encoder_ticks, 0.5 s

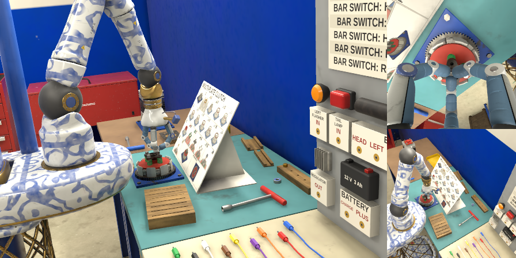R joints -29 23 3 135 -3 22 -154, 333 171 893, 0 0 -100, -99 -16 0, 5, tips 0 -11 132, 8 5 131, -10 5 132. Torso joints 576. Base. Camera 104 -1188 1355, 24 93 -28, 96 -28 -9
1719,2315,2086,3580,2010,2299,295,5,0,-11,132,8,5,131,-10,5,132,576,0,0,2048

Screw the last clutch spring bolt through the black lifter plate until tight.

1726,2336,2085,3582,2006,2273,292,0,0,-6,128,-1,-1,124,-2,0,126,576,0,0,2048
